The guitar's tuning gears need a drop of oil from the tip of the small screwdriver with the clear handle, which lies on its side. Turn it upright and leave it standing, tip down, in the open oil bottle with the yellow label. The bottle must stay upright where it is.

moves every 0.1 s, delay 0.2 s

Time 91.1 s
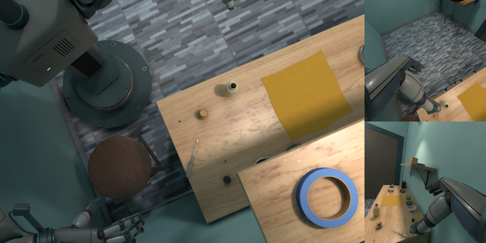C586 R467664213555571543583451474093t515490622i521603619m504605623r487605619l472601598e385634274 L518631325545587480529465411093t515510622i521397619m504395623r487394619l472398598e438631336

hold
Rm500499500
Ri498500500m500485501r500493502l500498501
Ri496500500m500461494r500464501l501481507
Ri495500500m501442477r501442485l504457503
Rm502449466r503439464l509440482
Rm502471471r504462462l509452467
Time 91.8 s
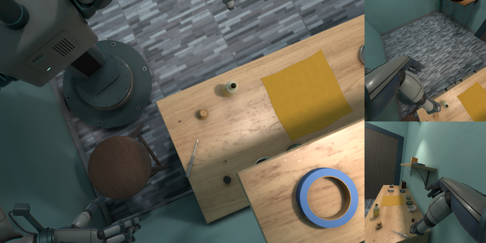C586 R467664213555571543583451474086t515490622i518603619m504578621r487583623l472590603e385634274 L518631325545587480529465411093t515510622i521397619m504395623r487394619l472398598e438631336

Rr503484472
Rm501497493l503493484
Rt500501500i500499500
R504504501500500501500t500512500i499489503r500500497l501499498
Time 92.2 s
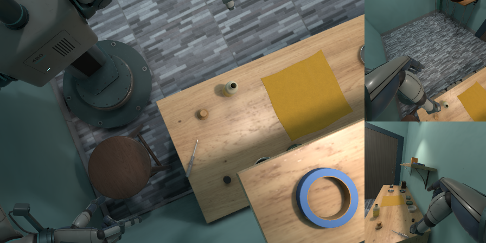C586 R467664213555571543583451474065t515490622i516603619m506537589r491532582l481534574e385634274 L518631325545587480529465411093t515510622i521397619m504395623r487394619l472398598e438631336

R510511503500500503500t500512500i499490503r500500498
R520521506500500506500t500511500
R529531508500500509500t500509495i500493499
R533537509500500511500t500511487i500489489e521511498
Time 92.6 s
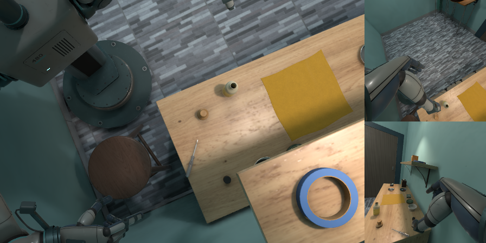C586 R470667214553573543585454474050t515501622i515594621m507536587r491532578l481532571e387635274 L518631325545587480529465411093t515510622i521397619m504395623r487394619l472398598e438631336

R533539510500500511500t500509487i501487484e512509492
R532540509500501510500t501510489i501490486e507508487
R530540508500501510500t502510493i502491492e510511487
R529541508500501510500t500507497i500495500m500499499r500499498l501500498e513514487
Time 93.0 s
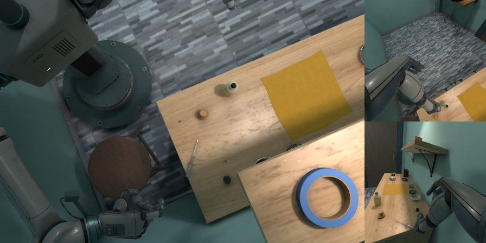C586 R483684219540580544591468474030t515513610i516580610m507536587r491532578l481532571e395639272 L518631325545587480529465411093t515510622i521397619m504395623r487394619l472398598e438631336

R528542508500500509500t500504497i500497499m499500500r500500499l501500500e514516487
R526543507500500509500t500506498i501492497m500500499r500499499l501500499e517518488
R524545507500501509500t500501499i500499499m500500501r500500501l500500501e518520489
R521546506500501509500e519523490
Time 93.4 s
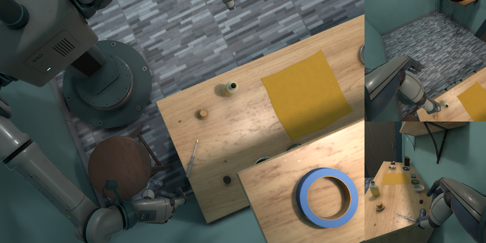C586 R495702222528585544595482474018t516522605i517574606m506536586r492531577l482532570e400645266 L518631325545587480529465411093t515510622i521397619m504395623r487394619l472398598e438631336

R519547505500501509500t500498500e520525492
R516545504500500508500i500501500e516525490
R512541503500500506500e512523491
R508533501e509518494
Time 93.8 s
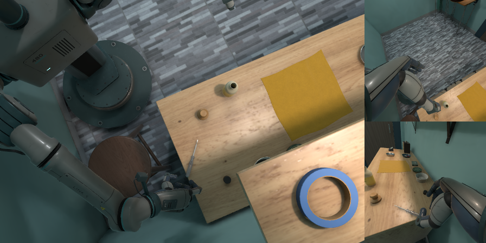C586 R504722225516588544596496474017t516523604i517573606m506536587r492531578l481532571e409655262 L518631325545587480529465411093t515510622i521397619m504395623r487394619l472398598e438631336

R505523502499500501500e506511497
R502513501
hold
hold
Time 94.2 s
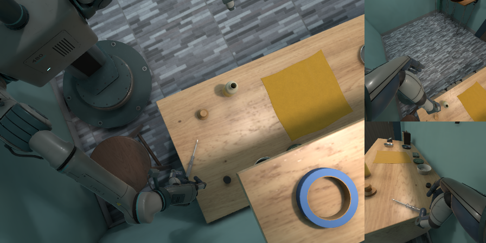C586 R507735226511589544597500474017t516522604i517573605m506536587r492531578l481532571e413663259 L518631325545587480529465411093t515510622i521397619m504395623r487394619l472398598e438631336

hold
R500501500t501501500i500499500
R500509500t500502499i500497499r500500499
R500519500t501509498i502490497m500499497r500499497l501500498
R501527500t500503499i500497499m500500499r500500499l501500500
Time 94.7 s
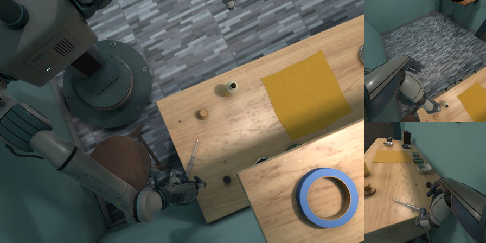C586 R507736226512589544597500474017t517523604i517573605m506536587r492531578l481532571e413664259 L518631325545587480529465411093t515510622i521397619m504395623r487394619l472398598e438631336

R501529499t501510497i502491496m500499497r500499497l501500498
R500524500t500499500i500499500m500501501r500500501l500500501
R500516500500500500500t501505499i501493498m500500498r500500497l501500498
R500509500t500496502i499505503m500501502r500501501l500501502
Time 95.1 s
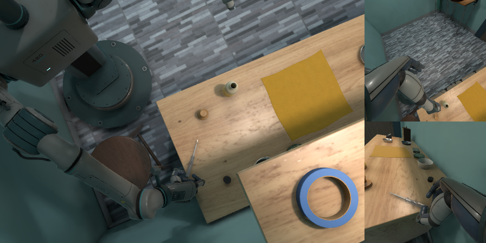C586 R507746226512589544597500474007t517529602i518566603m506535585r492531577l482532570e415669257 L518631325545587480529465411093t515510622i521397619m504395623r487394619l472398598e438631336

R500506500
hold
R500501500
hold
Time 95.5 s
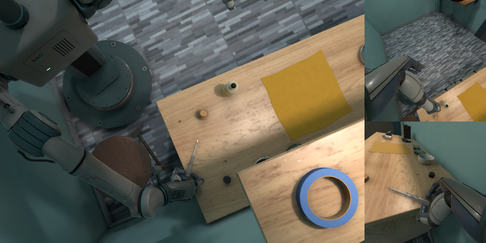C586 R507751226512589544597500474007t518529603i518566604m506536586r492531577l482532570e416671255 L518631325545587480529465411093t515510622i521397619m504395623r487394619l472398598e438631336

hold
Rt500505501i500495500
hold
Rt500504500
Ri501495499
Rt500501500i501495499
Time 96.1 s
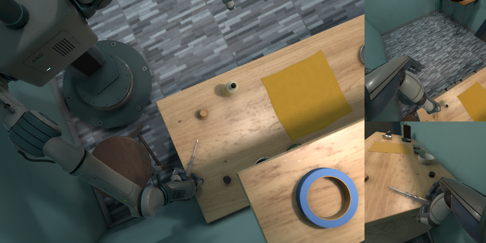C586 R507752226512589544597500474005t517531604i518565605m506536586r492532578l481533571e416672255 L518631325545587480529465411093t515510622i521397619m504395623r487394619l472398598e438631336

Rt500497500i501495499
Ri501495499
Ri501495499
Ri500495499
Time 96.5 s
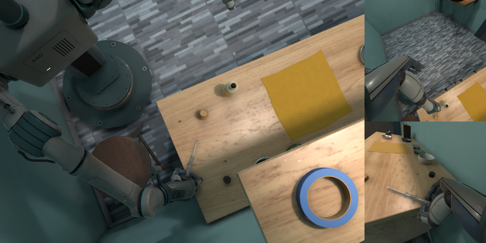C586 R507752226512589544597500474001t518532604i519559604m506536586r492532578l481533571e416672255 L518631325545587480529465411093t515510622i521397619m504395623r487394619l472398598e438631336

Rt500502499i500499499l501500500
Rt500504499i500499499m500499497r500499497l501499498
Rt500504499i500499499m500498496r500499496l501499496
Rm500498496r500499496l501499496e497500496
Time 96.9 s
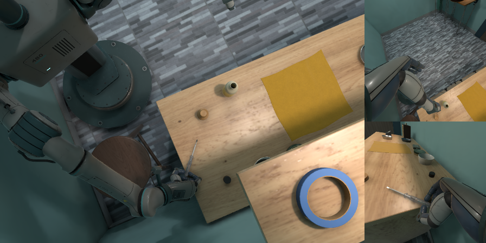C586 R507752226512589544597500474000t517530604i519554603m506536586r492532578l482533571e416672255 L518631325545587480529465411093t515510622i521397619m504395623r487394619l472398598e438631336

Ri500497499m500499496r500499496l501499497e495500492
Rt500502499m500499496r500499496l501500497e494500491
R500498500
R500495500r500500497
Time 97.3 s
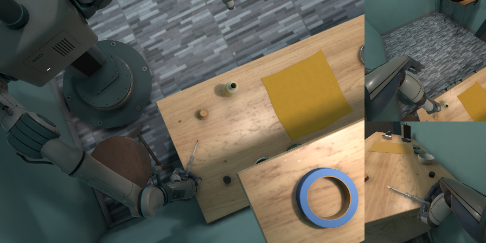C586 R507752226511589544597500474000t518533604i519555603m507534582r492530574l482531566e415671254 L518631325545587480529465411093t515510622i521397619m504395623r487394619l472398598e438631336

R501486501499499500500
R501476502497497498500
R501468504494494496500
R502466506491491494500
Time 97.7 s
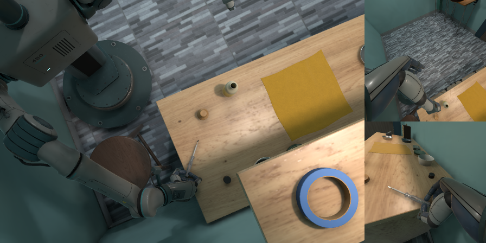C586 R507749226511589543597500475000t518533604i519555603m507534579r492530571l482531564e414670253 L518631325545587480529465411093t515510622i521397619m504395623r487394619l472398598e438631336

R503466509488489493500
R504467511488489492500e488480505
R506468513488489492500e488482504
R506470515488489493500e491484506
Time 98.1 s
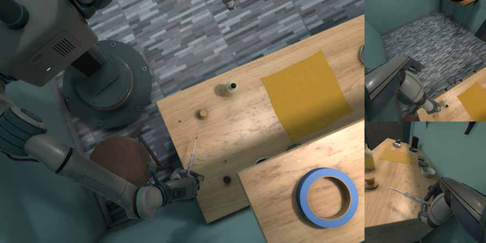C586 R508735228514593533599489487000t518533604i519555603m507534579r492530571l482531564e411661257 L518631325545587480529465411093t515510622i521397619m504395623r487394619l472398598e438631336

R507471517488489493500
R508471518489489492500
R509472520489489492500
R510474521488489492500
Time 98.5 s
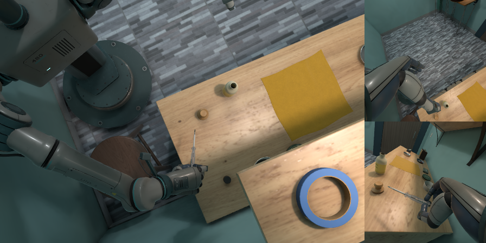C586 R511722234521596518597477507000t518533604i519555603m507534579r492530571l482531564e406654260 L518631325545587480529465411093t515510622i521397619m504395623r487394619l472398598e438631336

R510476522488489493500
R511476524488489493500
R511478524489489492500e496495504
R512479525489489492500e496496502
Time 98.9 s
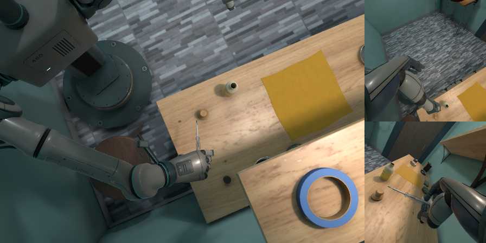C586 R515710242531595506591469528000t518533604i519555603m507534579r492530571l482531564e404649263 L518631325545587480529465411093t515510622i521397619m504395623r487394619l472398598e438631336

R512481525488489492500
R512482526488489492500
R512484526488489492500
R513484526488489492500
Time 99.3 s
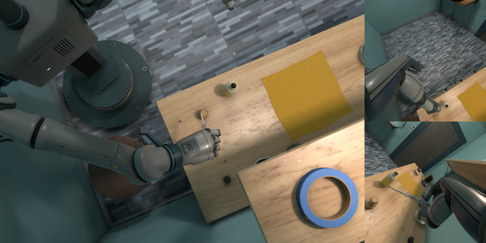C586 R521700253542591495580465548000t518533604i519555603m507534579r492530571l482531564e403647266 L518631325545587480529465411093t515510622i521397619m504395623r487394619l472398598e438631336

R513486526489489492500
R513488527489488492500
R512491526488489492500e505504501
R512492525488489492500e505505500
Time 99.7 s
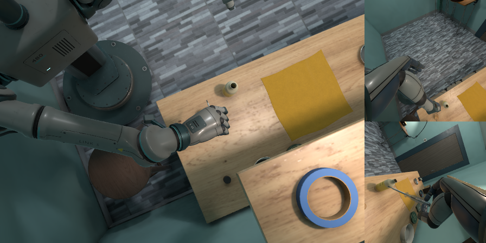C586 R527693264554583488566466567000t518533604i519555603m507534579r492530571l482531564e404646269 L518631325545587480529465411093t515510622i521397619m504395623r487394619l472398598e438631336

R512493524488489492500e507505501
R512495524488489492500e508506502
R512498523489489492500e508507502
R511499523488489492500e509508502
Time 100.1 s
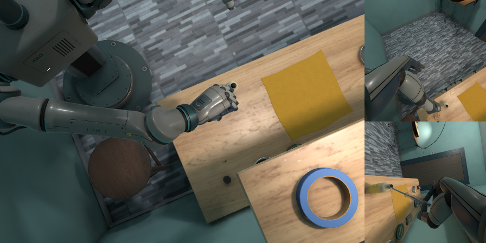C586 R533689275566573484550473583000t518533604i519555603m507534579r492530571l482531564e406648270 L518631325545587480529465411093t515510622i521397619m504395623r487394619l472398598e438631336

R511501522488489492500e509509499
R510502520488489492500e509511497
R509504518489490493500e509512496
R508505515490491493500e508512495
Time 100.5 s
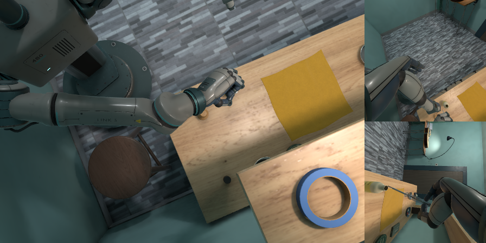C586 R538688286577561484532484593000t518533604i519555603m507534579r492530571l482531564e410652270 L518631325545587480529465411093t515510622i521397619m504395623r487394619l472398598e438631336

R507506513493493495500e507511496
R506506511496496497500e507509498
R504505508498498498500e505506500
Re502503500
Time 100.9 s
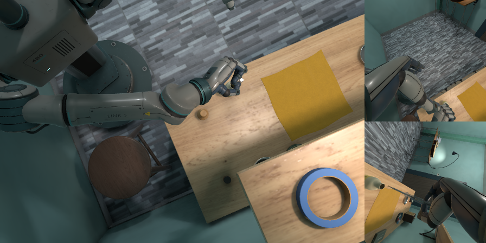C586 R542690293585551487518496598000t518533604i519555603m507534579r492530571l482531564e414657269 L518631325545587480529465411093t515510622i521397619m504395623r487394619l472398598e438631336

hold
hold
hold
R502502498
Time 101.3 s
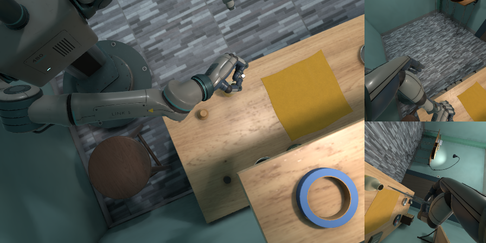C586 R543691295586549487516497599000t518533604i519555603m507534579r492530571l482531564e415658269 L518631325545587480529465411093t515510622i521397619m504395623r487394619l472398598e438631336

R504504496
R504506495
R504508495
R502511498
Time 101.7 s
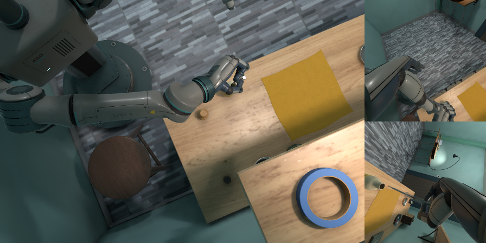C586 R544693293586550487516497599000t518533604i519555603m507534579r492530571l482531564e416660269 L518631325545587480529465411093t515510622i521397619m504395623r487394619l472398598e438631336

R500514501499500500500
R499518502
R499521503499500500500e501502499
R498522504497500499500
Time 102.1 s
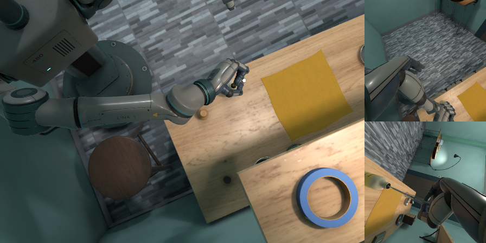C586 R544698293586549487516498599000t518533604i519555603m507534579r492530571l482531564e417662268 L518631325545587480529465411093t515510622i521397619m504395623r487394619l472398598e438631336

R497520505495500498500e499500499
R497518504495500497500e499500499
R498514502496500497500
R499510501497500499500
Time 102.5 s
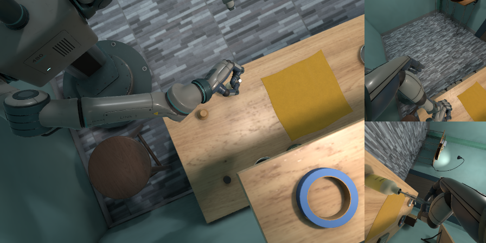C586 R543707295587547485516502599000t518533604i519555603m507534579r492530571l482531564e417662267 L518631325545587480529465411093t515510622i521397619m504395623r487394619l472398598e438631336

R500506501498500500500
R500503501
hold
hold
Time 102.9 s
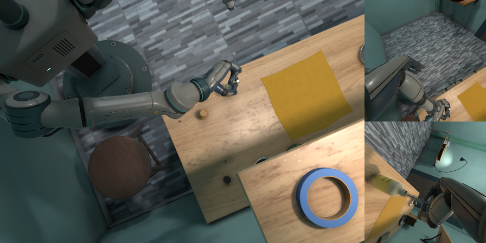C586 R543710295588545483516506599000t518533604i519555603m507534579r492530571l482531564e417663266 L518631325545587480529465411093t515510622i521397619m504395623r487394619l472398598e438631336

Rt499501499i500498499m500500499
R500501500i500499500m500500499
Rt500499500i500501500m500500501r500500501
Rt500496500i499503500m500500501r500500501
R499500500t500494500i499505501r500500499
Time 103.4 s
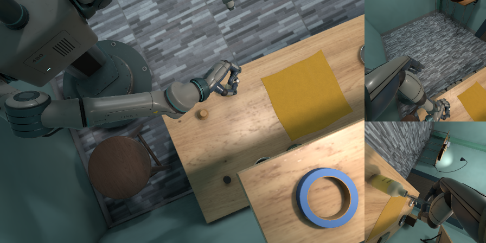C586 R543711295588545483516506599000t517533604i519555604m507534579r492530571l482531564e417663266 L518631325545587480529465411093t515510622i521397619m504395623r487394619l472398598e438631336

R497500500t499485502i497520502m500501503r499500503l500500502
R493498501t498483505i497523503r499501503
R488496503t499490502m500501505l500500502e491489497
R481491505m500502505r500501503l500501502e485482496
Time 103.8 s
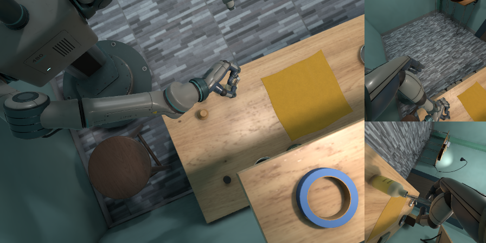C586 R542711295588545483516506599014t517522606i517568606m507534581r492530573l482531565e417663266 L518631325545587480529465411093t515510622i521397619m504395623r487394619l472398598e438631336

R474485506i500502500l500501502e479478493
R468479506r500500502l500501502e473475491
R465474507r500500502l500501504e468472494
R467472507500500500500e468473500
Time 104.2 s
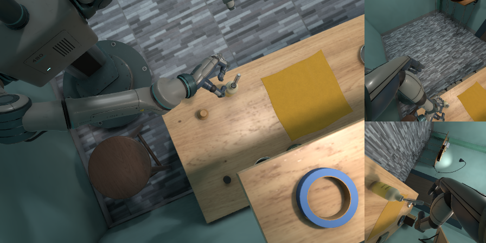C586 R533706297588544483516506599028t516516607i516580607m507536586r492531576l482532567e410656263 L518631325545587480529465411093t515510622i521397619m504395623r487394619l472398598e438631336

R471474507e471476504
R480481505l500500501e479482506
R488487503
R495494501
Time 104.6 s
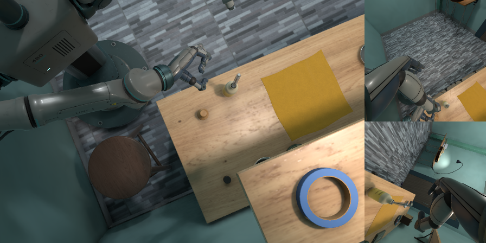C586 R519694300588544483516506599028t516516607i516580607m507536587r492531578l482533570e397645262 L518631325545587480529465411093t515510622i521397619m504395623r487394619l472398598e438631336

R498498500
hold
hold
hold
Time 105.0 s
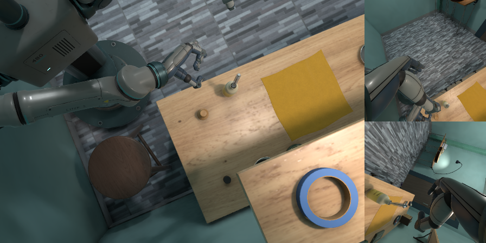C586 R517692301588544483516506599028t516516607i516580607m507536587r492531578l482532570e393642263 L518631325545587480529465411093t515510622i521397619m504395623r487394619l472398598e438631336

hold
hold
hold
hold
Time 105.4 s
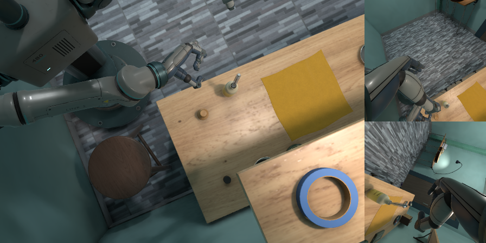C586 R517692300588544483516506599028t516516607i516580607m507536587r492531578l482532570e393642263 L518631325545587480529465411093t515510622i521397619m504395623r487394619l472398598e438631336

hold
hold
hold
hold
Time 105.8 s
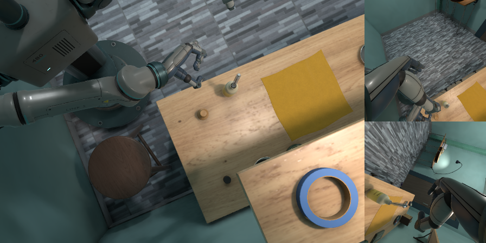C586 R517692300588544483516506599028t516516607i516580607m507536587r492531578l482532570e393642263 L518631325545587480529465411093t515510622i521397619m504395623r487394619l472398598e438631336

done
